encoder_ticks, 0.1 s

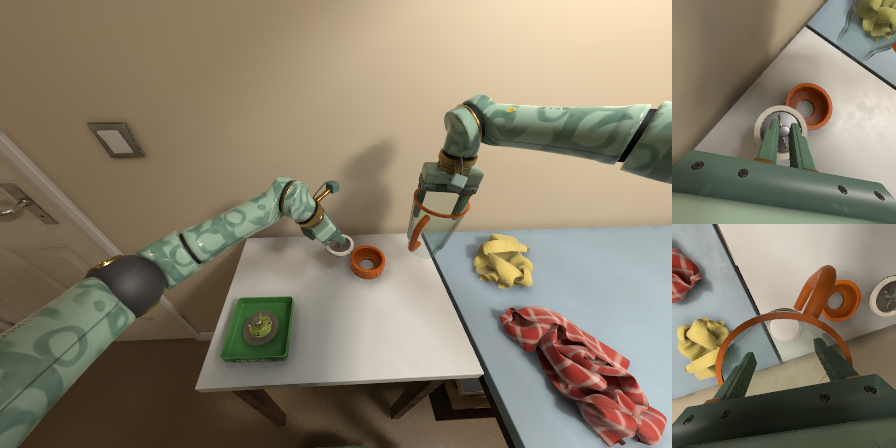R joints 113 39 -113 81 -104 97 -163, 549 -266 205, 0 0 -100, 15 99 0, 80. L joints 69 15 -68 77 -132 74 -32, 571 -33 108, 23 -52 -82, -91 -41 0, 15. Torso joints 367. Base. Camera 140 -4 550, 74 -3 -67, -5 -100 0
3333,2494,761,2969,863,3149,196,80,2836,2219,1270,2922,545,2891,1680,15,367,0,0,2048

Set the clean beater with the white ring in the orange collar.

3334,2495,761,2970,863,3150,196,110,2841,2134,1249,2856,549,2872,1655,0,367,0,0,2048
